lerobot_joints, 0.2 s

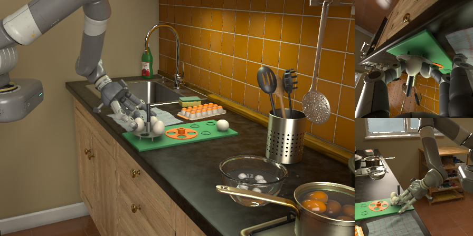R joints 12 51 56 139 99 -98 -96, 491 127 62, 64 -35 -68, 35 92 -15, 36, tips 0 -32 175, 30 106 172, 0 28 178, -30 100 175. Torso joints 844. Base. Camera 584 -1237 514, 4 95 -30, 100 -4 1
{"j1.pos": 11.6, "j2.pos": 51.2, "j3.pos": 56.3, "j4.pos": 139.3, "j5.pos": 99.5, "j6.pos": -98.4, "j7.pos": -95.8, "grip.pos": 24, "thumb_x.pos": 0.0, "thumb_y.pos": -31.9, "thumb_z.pos": 175.5, "index_x.pos": 30.3, "index_y.pos": 105.6, "index_z.pos": 171.8, "middle_x.pos": 0.0, "middle_y.pos": 27.9, "middle_z.pos": 177.9, "ring_x.pos": -30.3, "ring_y.pos": 99.9, "ring_z.pos": 174.6, "t1.pos": 843.7, "forward.pos": 0.0, "left.pos": 0.0, "turn_left.pos": 0.0}

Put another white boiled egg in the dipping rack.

{"j1.pos": 11.3, "j2.pos": 51.5, "j3.pos": 55.9, "j4.pos": 139.4, "j5.pos": 99.1, "j6.pos": -98.4, "j7.pos": -95.5, "grip.pos": 23, "thumb_x.pos": 0.0, "thumb_y.pos": -32.9, "thumb_z.pos": 175.5, "index_x.pos": 30.3, "index_y.pos": 107.1, "index_z.pos": 171.6, "middle_x.pos": 0.0, "middle_y.pos": 28.9, "middle_z.pos": 177.9, "ring_x.pos": -30.3, "ring_y.pos": 99.6, "ring_z.pos": 174.8, "t1.pos": 843.8, "forward.pos": 0.2, "left.pos": 0.0, "turn_left.pos": 0.0}
